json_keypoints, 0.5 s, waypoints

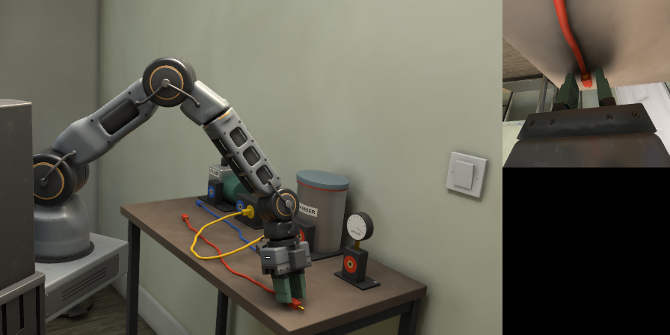R 196 -495 24, -18 -30 -94, 87 -50 0, 30. Base. Camera -789 -758 530, 91 35 -23, 37 -93 8
{"arm": {"points": [216.6, -459.0, 136.8, 173.7, -482.8, 24.5, 217.3, -507.7, 24.3]}, "base": [0.0, 0.0, 0.000]}

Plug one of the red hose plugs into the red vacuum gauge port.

{"arm": {"points": [216.0, -459.8, 131.3, 186.7, -490.4, 18.5, 204.4, -500.2, 18.4]}, "base": [0.3, 0.0, 0.000]}
